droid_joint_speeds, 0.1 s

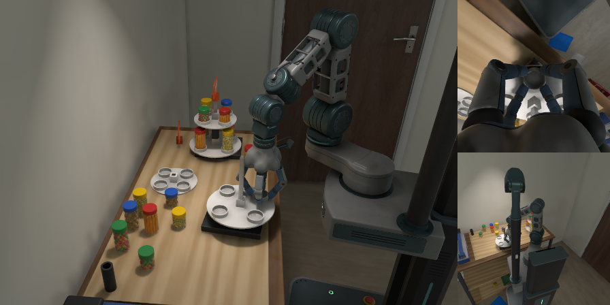R joints 32 -83 -2 138 -1 43 -42, 357 114 90, 0 2 -100, -7 100 2, 41, tips 0 -28 156, 30 0 157, 0 32 157, -29 0 157. Torso joints 579. Base. Camera 200 1084 806, 22 -83 -51, -96 -26 2

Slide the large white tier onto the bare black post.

[0.62, -0.63, 0.56, -0.31, 0.00, -0.26, 0.01, 0.84, 0.000, 0.000, 0.000, 0.000, 0.000, 0.000, 0.000, 0.000, 0.009, 0.000, 0.000, 0.010, 0.008, 0.000, 0.000, 0.00]
